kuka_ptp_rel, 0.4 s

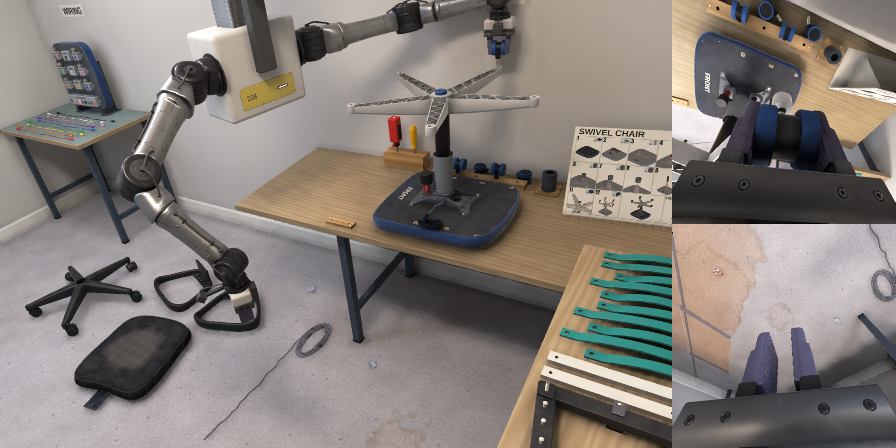R joints 56 55 -106 78 76 -44 -39, 437 -435 711, -1 0 -100, -94 33 1, 18. L joints 94 73 -82 56 86 -100 98, 476 709 1157, 1 -2 -100, 91 42 0, 46. Torso joints 405. Base. Camera 1512 -859 1640, -69 50 -52, 65 75 -14

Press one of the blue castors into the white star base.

R: PTP_REL {A1 0.04, A2 -0.05, A3 0.03, A4 -0.11, A5 0.08, A6 -0.03, A7 -0.10}
L: PTP_REL {A1 -0.27, A2 -0.39, A3 -0.03, A4 -0.59, A5 0.03, A6 0.35, A7 -0.20}
L: GRIP(35.6)
